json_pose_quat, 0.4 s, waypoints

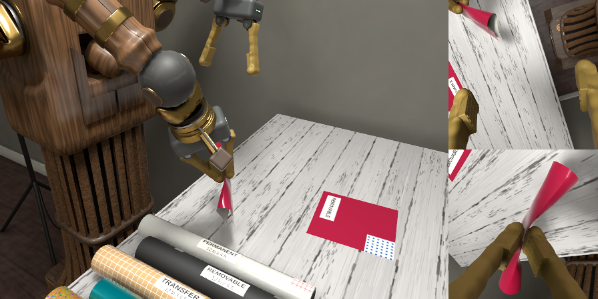R 527 -96 124, 9 47 -88, -67 -62 -40, 2. L 430 57 259, 1 -29 -96, -100 0 -1, 100. Camera 825 -516 451, -50 72 -48, 81 58 1
{"right": {"position": [0.527, -0.096, 0.124], "rotation": [0.242, -0.899, 0.362, 0.048], "gripper": 0.002}, "left": {"position": [0.430, 0.057, 0.259], "rotation": [0.101, 0.699, -0.700, 0.107], "gripper": 0.100}}

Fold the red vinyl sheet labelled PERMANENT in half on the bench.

{"right": {"position": [0.550, -0.023, 0.082], "rotation": [0.222, -0.945, 0.237, -0.044], "gripper": 0.005}, "left": {"position": [0.421, 0.172, 0.266], "rotation": [0.026, 0.706, -0.707, 0.029]}}
